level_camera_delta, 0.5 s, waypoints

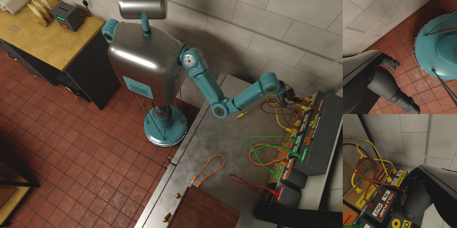R 535 932 435, 46 69 -55, 67 14 73, 12, tips 17 28 106, 18 66 108, 6 44 74. L -327 1625 927, -29 66 -69, -14 -75 -65, 96, tips 15 12 123, 21 -106 124, 4 -106 125. Base. Camera 2282, -4 92 39, 100 5 0

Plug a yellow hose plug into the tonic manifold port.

R423569463484555468501t500499500i500500500m500499500 L500500500m500500500 B500500500
